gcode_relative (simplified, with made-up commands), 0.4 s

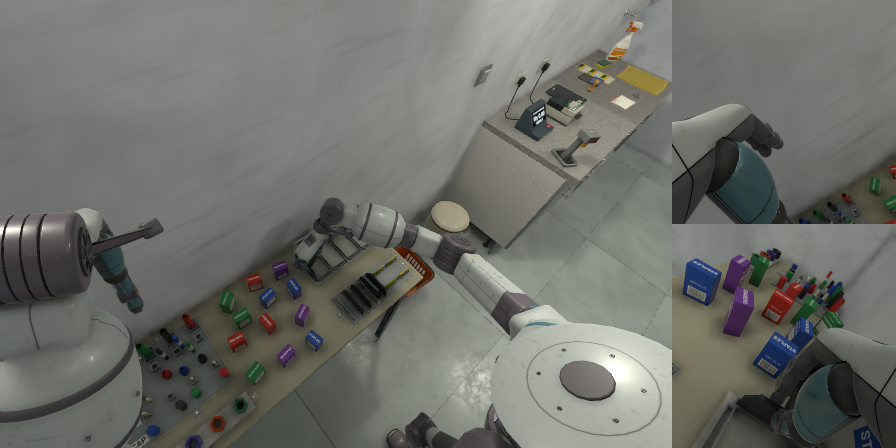R 779 -46 57, -1 2 -100, -4 100 2, 4, tips 22 45 153, 33 71 155, 9 70 155. L 681 423 686, 0 0 -100, -100 0 0, 119, tips 21 14 152, 30 -130 154, 6 -130 154. Base. Camera 280 344 1197, 41 -42 -81, -63 -77 8

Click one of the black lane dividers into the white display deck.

T1 G91 G1 X0.0 Y0.0 Z0.0 A0.0 B0.0 C0.0 S14.5
T1 M100 (thumb) -0.2 -6.5 0.3
T1 M100 (index) 0.0 6.1 0.3
T1 M100 (middle) 0.1 6.9 0.5
